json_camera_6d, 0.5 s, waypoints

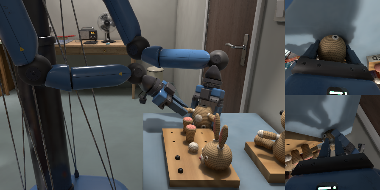R 151 54 857, 79 58 21, 21 -57 79, 19. L 223 92 857, -22 97 7, 77 22 -60, 79. Base. Camera 1188, 0 -94 -34
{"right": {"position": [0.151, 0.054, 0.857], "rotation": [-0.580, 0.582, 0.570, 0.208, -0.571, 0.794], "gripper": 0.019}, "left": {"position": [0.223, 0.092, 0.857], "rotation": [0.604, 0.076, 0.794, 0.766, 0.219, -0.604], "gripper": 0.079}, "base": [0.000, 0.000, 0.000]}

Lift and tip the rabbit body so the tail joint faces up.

{"right": {"position": [0.151, 0.056, 0.857], "rotation": [-0.580, 0.582, 0.570, 0.208, -0.571, 0.794], "gripper": 0.031}, "left": {"position": [0.224, 0.092, 0.858], "rotation": [0.600, 0.077, 0.796, 0.768, 0.221, -0.601], "gripper": 0.069}, "base": [0.000, 0.000, 0.000]}
